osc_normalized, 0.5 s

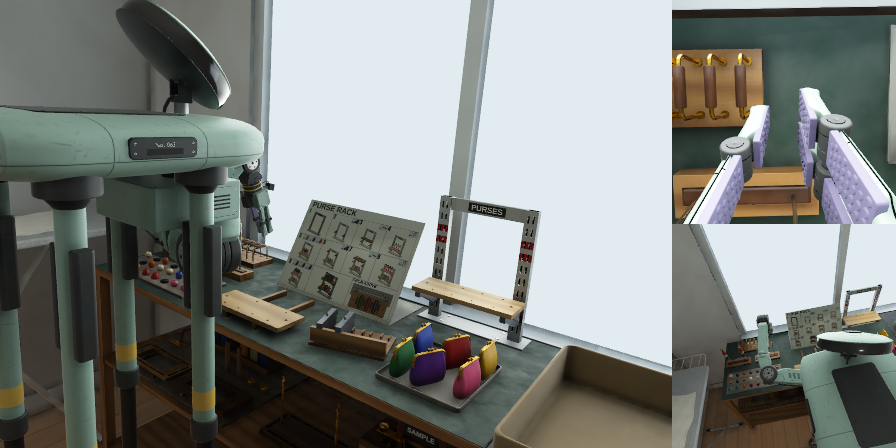R 727 333 928, 33 -2 -94, -3 -100 1, 21. Base. Camera -483 -876 1354, 78 58 -23, 61 -79 6

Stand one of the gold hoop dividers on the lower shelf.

[0.128, 0.232, -0.134, 0.006, -0.004, 0.033, 0.65, 0.000, 0.000, 0.000]
